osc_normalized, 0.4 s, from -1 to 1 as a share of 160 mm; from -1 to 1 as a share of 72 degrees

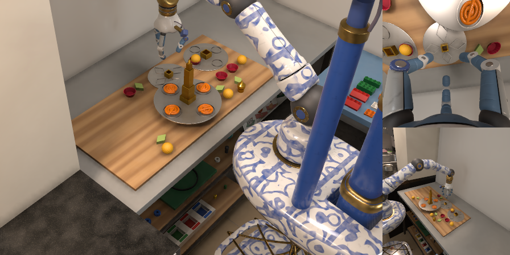R 651 -14 136, -1 1 -100, 57 82 0, 58, tips 0 -37 146, 33 18 147, -33 19 146. Base. Camera -419 944 1188, 50 -51 -71, -69 -72 4

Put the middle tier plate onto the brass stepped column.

[0.159, -0.555, -0.133, -0.001, -0.004, 0.256, 0.18, 0.000, 0.000, 0.000, 0.000, 0.000, 0.000, 0.000, 0.000, 0.000, 0.000, 0.000, 0.000]
